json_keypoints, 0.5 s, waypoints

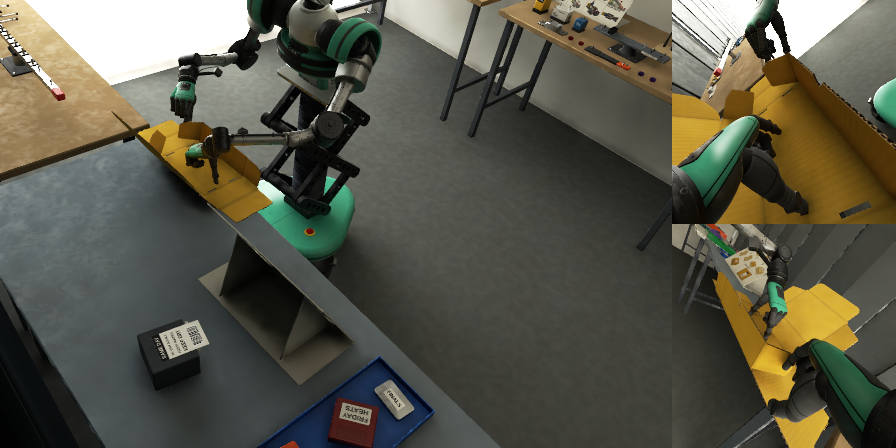R 480 -134 848, 28 28 -92, 66 64 40, 32, tips 15 14 125, 15 78 125, 6 44 74, -10 40 66, -21 39 59. L 567 73 812, 1 -1 -100, -1 100 -1, 74, tips 15 15 122, 15 -104 124, 6 -44 74, -10 -40 66, -21 -39 60. Base. Camera 1421 1293 2059, -57 -43 -70, -69 71 12
{"right": {"points": [446.1, -167.4, 957.9, 463.2, -150.4, 837.5, 497.3, -117.2, 858.2], "thumb": [14.8, 14.0, 124.6], "index": [14.7, 78.3, 125.1], "middle": [6.1, 43.7, 73.9], "ring": [-10.0, 40.4, 66.1], "little": [-21.0, 39.4, 59.2]}, "left": {"points": [565.2, 75.0, 932.4, 566.5, 120.3, 811.8, 567.3, 26.6, 813.1], "thumb": [14.5, 14.9, 121.7], "index": [15.2, -103.9, 123.8], "middle": [6.0, -43.8, 74.4], "ring": [-10.0, -40.4, 66.0], "little": [-21.5, -39.4, 60.1]}, "base": [0.0, 0.0, 0.000]}

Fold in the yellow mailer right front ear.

{"right": {"points": [476.8, -105.6, 967.9, 479.7, -98.2, 845.3, 502.1, -53.2, 859.7], "thumb": [14.9, 13.5, 124.6], "index": [14.7, 80.2, 126.1], "middle": [6.1, 43.7, 73.8], "ring": [-9.9, 39.9, 65.7], "little": [-21.5, 39.6, 59.0]}, "left": {"points": [565.8, 76.5, 916.0, 565.9, 115.9, 796.0, 566.3, 36.8, 796.1], "thumb": [13.7, 7.8, 122.7], "index": [17.0, -91.5, 126.9], "middle": [6.1, -43.9, 75.1], "ring": [-10.1, -40.5, 66.0], "little": [-21.6, -39.9, 60.7]}}
